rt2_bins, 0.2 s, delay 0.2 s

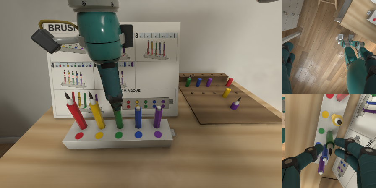R 369 -54 136, 0 -1 -100, 100 -8 0, 20, tips 0 -19 145, 12 18 146, -12 18 146. L 313 358 418, 0 -1 -100, 1 -100 1, 126, tips 0 75 145, 12 -74 147, -12 -74 147. Base. Head -24 37. Camera 188 -36 277, 73 -33 -60, -41 -91 0

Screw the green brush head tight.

0 129 128 128 129 129 212 212 128 128 128 128 128 128 128 128 128 128 128 128 128 128 128 0 128 128 128 128 128 128 128 128 128 128 128 128 128 128
